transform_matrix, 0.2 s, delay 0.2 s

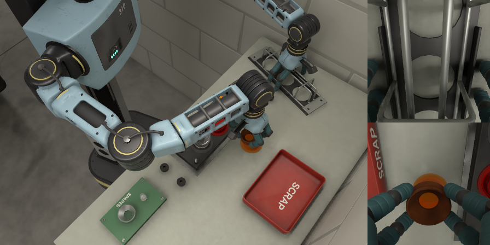R 554 -77 95, 6 1 -100, -95 30 -6, 30, tips 19 -23 130, 19 23 130, -19 25 131, -19 -25 131. L 598 232 15, 0 0 -100, -55 -84 0, 107, tips 19 62 131, 19 -62 131, -19 -62 131, -19 62 131. Base. Camera 596 -530 927, -24 44 -87, 91 40 -5
right matrix: -0.300 -0.952 0.062 0.554 -0.953 0.301 0.012 -0.077 -0.030 -0.056 -0.998 0.095; gripper: 0.030; thumb: 0.019 -0.023 0.130; index: 0.019 0.023 0.130; middle: -0.019 0.025 0.131; ring: -0.019 -0.025 0.131
left matrix: 0.837 -0.547 -0.002 0.598 -0.547 -0.837 0.000 0.232 -0.002 0.001 -1.000 0.015; gripper: 0.107; thumb: 0.019 0.062 0.131; index: 0.019 -0.062 0.131; middle: -0.019 -0.062 0.131; ring: -0.019 0.062 0.131
base: 0.000 0.000 0.000

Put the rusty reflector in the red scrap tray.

right matrix: -0.293 -0.946 0.136 0.637 -0.955 0.297 0.007 -0.179 -0.047 -0.128 -0.991 0.084; gripper: 0.014; thumb: 0.019 -0.018 0.129; index: 0.019 0.013 0.127; middle: -0.019 0.014 0.128; ring: -0.019 -0.012 0.127
left matrix: 0.837 -0.547 -0.002 0.598 -0.547 -0.837 0.001 0.233 -0.002 0.000 -1.000 0.015; gripper: 0.108; middle: -0.019 -0.061 0.131; ring: -0.019 0.061 0.131
